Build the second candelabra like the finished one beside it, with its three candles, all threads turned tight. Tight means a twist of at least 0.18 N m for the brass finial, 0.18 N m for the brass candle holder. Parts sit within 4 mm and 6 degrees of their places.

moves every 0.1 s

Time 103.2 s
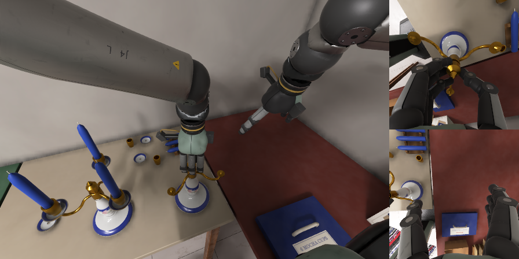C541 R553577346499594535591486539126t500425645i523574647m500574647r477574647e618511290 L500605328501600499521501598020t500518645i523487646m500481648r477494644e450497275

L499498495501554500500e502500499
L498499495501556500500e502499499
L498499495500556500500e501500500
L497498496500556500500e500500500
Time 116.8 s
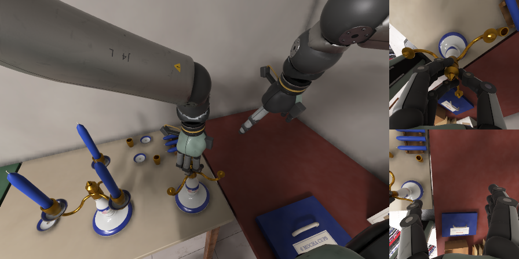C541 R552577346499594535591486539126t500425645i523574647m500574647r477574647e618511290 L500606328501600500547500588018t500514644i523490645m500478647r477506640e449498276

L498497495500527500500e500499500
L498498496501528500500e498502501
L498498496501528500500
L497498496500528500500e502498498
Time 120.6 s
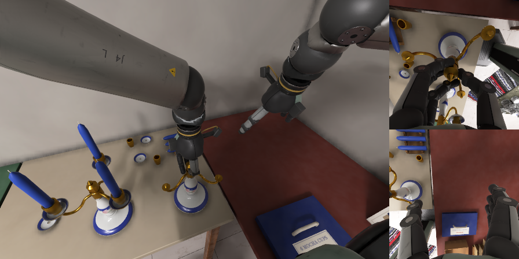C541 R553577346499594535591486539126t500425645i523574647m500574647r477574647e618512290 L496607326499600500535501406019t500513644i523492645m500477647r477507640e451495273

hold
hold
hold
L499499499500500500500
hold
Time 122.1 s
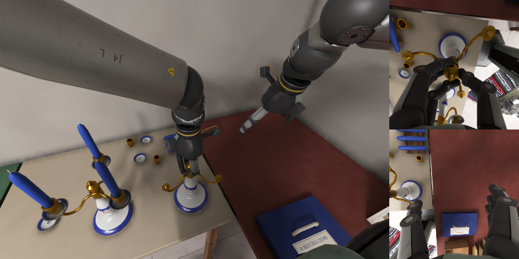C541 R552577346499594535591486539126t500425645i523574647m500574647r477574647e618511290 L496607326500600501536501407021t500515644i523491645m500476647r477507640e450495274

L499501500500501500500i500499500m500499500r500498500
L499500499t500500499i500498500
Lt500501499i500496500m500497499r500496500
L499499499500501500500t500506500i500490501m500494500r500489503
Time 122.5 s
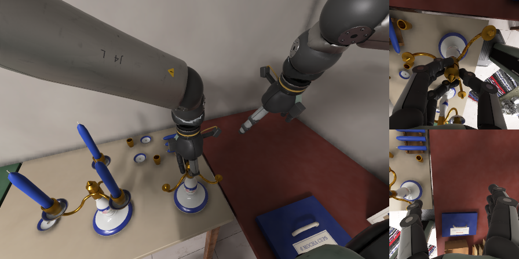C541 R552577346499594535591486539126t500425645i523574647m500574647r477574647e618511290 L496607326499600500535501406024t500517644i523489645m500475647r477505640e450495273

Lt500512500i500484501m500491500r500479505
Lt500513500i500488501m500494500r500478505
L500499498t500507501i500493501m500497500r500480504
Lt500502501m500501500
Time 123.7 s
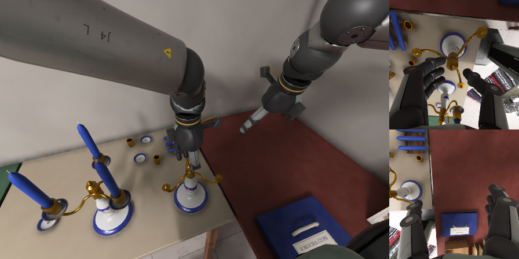C541 R553577346499594535591486539126t500425645i523574647m500574647r477574647e618511290 L496597326499600500536501407037t500527645i523475647m500473647r477474646e449491269

L487461503504484499500t500511500i500489500m500490500r500489500
L477458506507479499500t500512500i500488500m500489500r500488500
L470460507508478498500t500512500i500488500m500488500r500488500
L464462509510476496500t500509500m500493500r500492500
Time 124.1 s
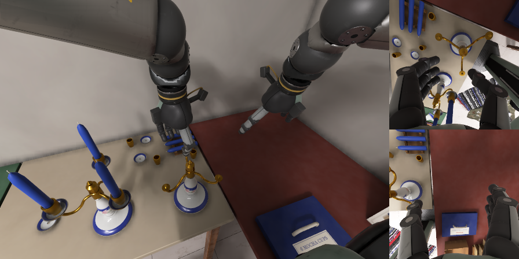C541 R552577346499594535591487539126t500425645i523574647m500574647r477574647e618511290 L487580329501600509561507421060t500539645i523462647m500461647r477462647e440484260

L462467508510477496500
L459469508510478496500e466494483
L457471507510478495500e462499485
L454474506510479495500e458503486
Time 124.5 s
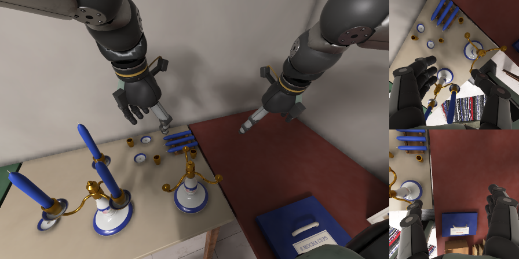C541 R553577346499594535591487539126t500425645i523574647m500574647r477574647e618512290 L470566334502597525585512449069t500544645i523457647m500458647r477458646e424481252

L453477503509481495500e460505485
L450479499507483496500e463505482
L449482495506485497500e463508483
L449488491504487498500e465511484
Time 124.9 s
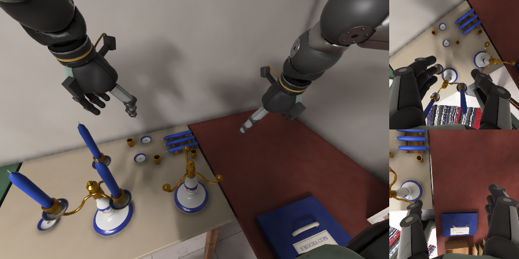C541 R553577346499594535591487539126t500425645i523574647m500574647r477574647e619512290 L449557335500593537596510473069t500544645i523457647m500458647r477457646e407483244

L447495487501489499500e464515486
L448503483498491499500e468515486
L450511481496493500500
L451517479495494500500
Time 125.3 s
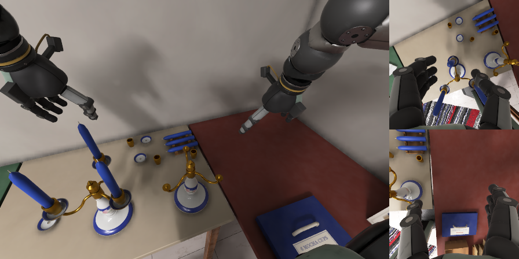C541 R553577346499594535591487539126t500425645i523574647m500574647r477574647e619512290 L426558328497594535599508487069t500544645i523457647m500458647r477457646e392489236

L456521479494495500500
L458525478493495499500
L460529479493496499500
L461532479492496499500e484514494
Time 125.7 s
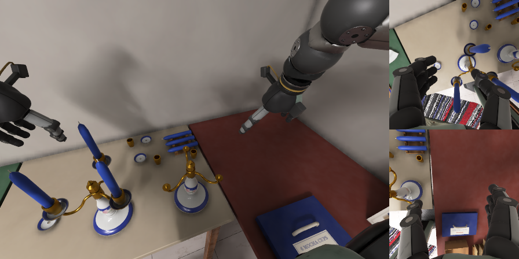C541 R553577346499594535591487539126t500425645i523574647m500574647r477574647e619512290 L408569319496597526600506494069t500544645i523457647m500458647r477457646e383496231

L463535480492496499500e486513496
L465537480492496499500
L469539482493496499500
L471542483493496499500
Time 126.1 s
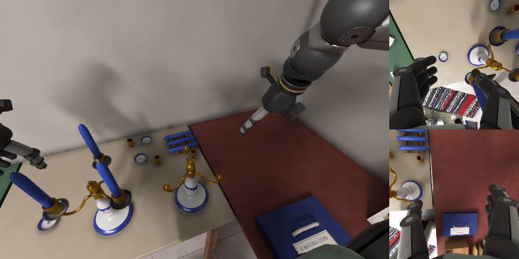C541 R553577346499594535591486539126t500425645i523574647m500574647r477574647e619512290 L393586311497599514600503499069t500544645i523457647m500458647r477457646e376503229

L473544484493497499500
L476546486494497500500e485527507
L480549487495497500500e485529508
L483550489496497500500e485531508
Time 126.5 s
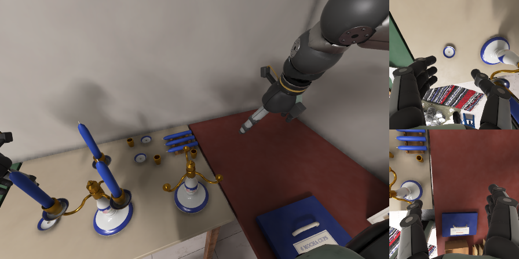C541 R553577346499594535591486539126t500425645i523574647m500574647r477574647e619512290 L382606305498600504600502504069t500544645i523457647m500458647r477457646e370514232

L486550491497497500500e487532509
L489553492497498500500e488535510
L493546495499498500500e491532509
L497538497500498500500e492529506
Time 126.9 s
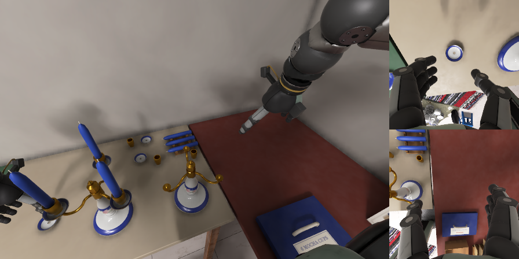C541 R553577346499594535591486539126t500425645i523574647m500574647r477574647e619512290 L377628302499600500600501507069t500544645i523457647m500458647r477457646e365528235

L498529497500499500500e494524504
L499519498
L501511499
L501507499
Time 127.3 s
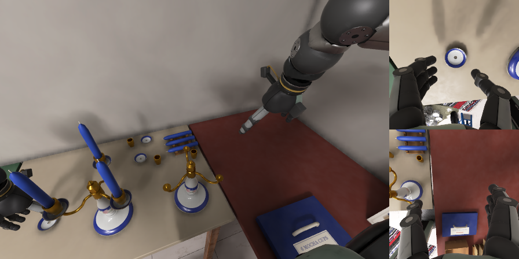C541 R553577346499594535591486539126t500425645i523574647m500574647r477574647e619512290 L376638302499600500600501508069t500544645i523457647m500458647r477457646e363535236

L500504499500499500500
L500501499
hold
hold
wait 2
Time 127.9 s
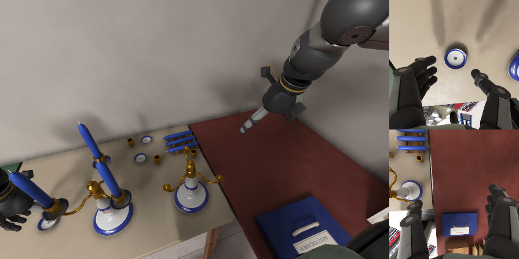C541 R553577346499594535591486539126t500425645i523574647m500574647r477574647e619512290 L376639302499600499600501509069t500544645i523457647m500458647r477457646e363536237

L502499499
hold
hold
hold
L501508500
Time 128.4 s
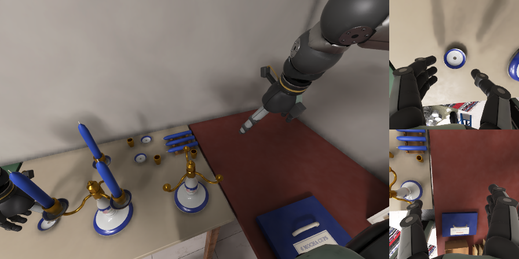C541 R553577346499594535591486539126t500425645i523574647m500574647r477574647e619512290 L377639302499600499600501509069t500544645i523457647m500458647r477457646e363536237

L501517501501501500500e499512505
L500519500e498517504
L500518499e499514504
L500514499e500508504
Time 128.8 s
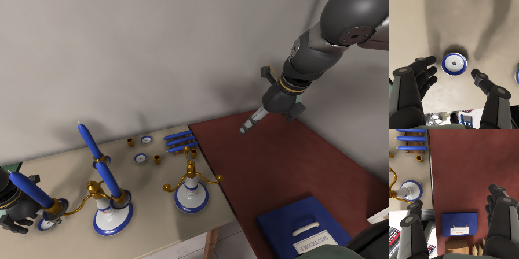C541 R553577346499594535591486539126t500425645i523574647m500574647r477574647e619512290 L377647302499600500600501508069t500544645i523457647m500458647r477457646e362541238

L501509499e500506503
L501505499
L500504499
hold
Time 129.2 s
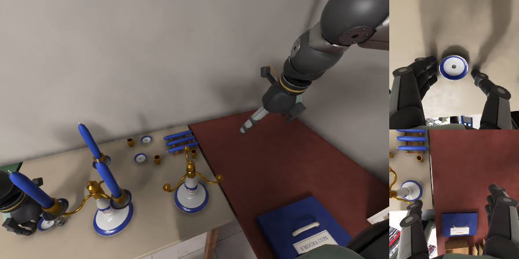C541 R553577346499594535591486539126t500425645i523574647m500574647r477574647e619512290 L377650302499600500600501508069t500544645i523457647m500458647r477457646e362543239

hold
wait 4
Lt500497500i500503500m500503500r500504500
Lt500493500i500507500m500507500r500507500
Lt500490500i500510500m500510500r500510500
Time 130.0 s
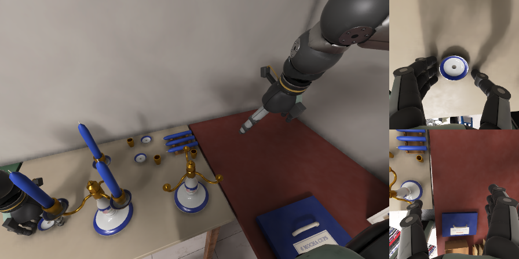C541 R553577346499594535591486539126t500425645i523574647m500574647r477574647e619512290 L377650302499600500600501508066t500543645i523459647m500460647r477460646e362543239

L500500499t500488500i500512500m500512500r500511500
Lt500488500i500510500m500506500r500506500
Lt500499500i500505500m500501500r500505500
Lt500499499i500500499m500502499r500501500
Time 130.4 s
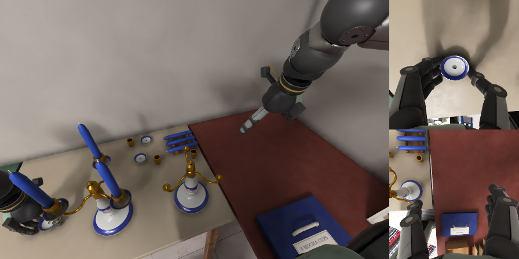C541 R553577346499594535591486539126t500425645i523574647m500574647r477574647e619512290 L377650302499600500600501508053t500536645i523469647m500466647r477470647e362543239

Lt500496499i500501499m500505499r500501500
Lt500491498i500503499m500506499r500502499
Lt500490498i500504499m500506499r500503499
hold
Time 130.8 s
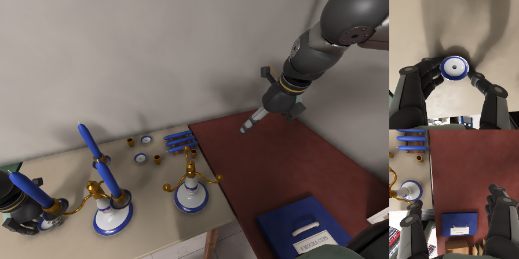C541 R553577346499594535591486539126t500425645i523574647m500574647r477574647e619512290 L377650302499600500600501508051t500535645i523470646m500467647r477472646e362543239

Lt500491499i500504500m500507499r500502500
hold
hold
L500488499
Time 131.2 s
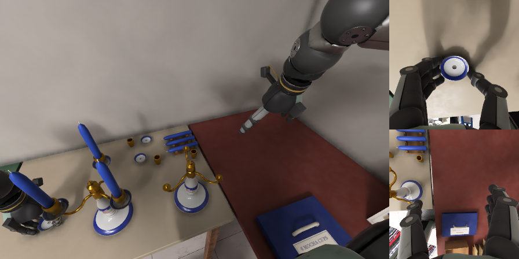C541 R553577346499594535591486539126t500425645i523574647m500574647r477574647e619512290 L377650302499600500600501508051t500535645i523469647m500467647r477473646e362543239

L501475499
L502460501
L504451501
L506447502
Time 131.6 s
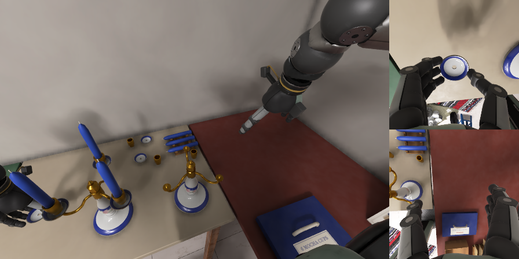C541 R553577346499594535591486539126t500425645i523574647m500574647r477574647e619512290 L378632303499600501600501508051t500535645i523469647m500467647r477473646e362537235

L508448503499501500500e507474501
L511447505499502500500e512466505
L514448506499502500500e515462505
L518449508500502500500e519460506
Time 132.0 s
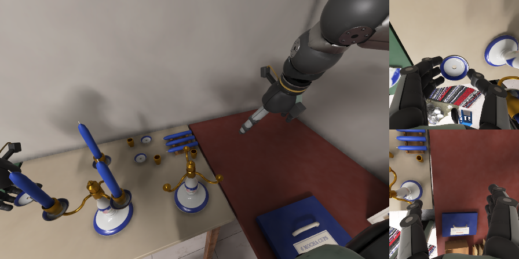C541 R553577346499594535591486539126t500425645i523574647m500574647r477574647e619512290 L383610305499600500600501506051t500535645i523469647m500467647r477473646e366524235

L521451508500503500500e522460507
L524452509500503500500e524462509
L527454510500503500500e527463510
L530457511500504500500e529466510
